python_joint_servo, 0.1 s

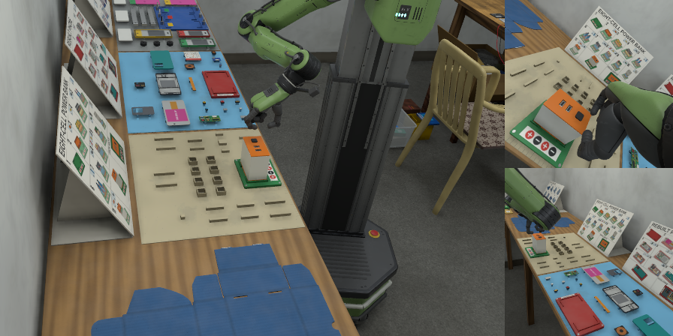R joints -31 46 138 -105 95, 267 -377 130, -3 -4 -100, 34 -94 2, 18, tips 16 24 106, 17 70 108, 7 44 74, -10 40 66. Torso joints 795. Base. Camera 1548 -479 922, -81 6 -59, 0 99 10
arm.servo_j([-0.537, 0.798, 2.410, -1.826, 1.651])
arm.gripper.move(0.018)
arm.move_thumb(0.016, 0.024, 0.106)
arm.move_index(0.017, 0.070, 0.108)
arm.move_middle(0.007, 0.044, 0.074)
arm.move_ring(-0.010, 0.040, 0.066)
torso.move(0.795)
base.move(0.000, 0.000, 0.000)

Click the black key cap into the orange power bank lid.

arm.servo_j([-0.497, 0.751, 2.425, -1.903, 1.501])
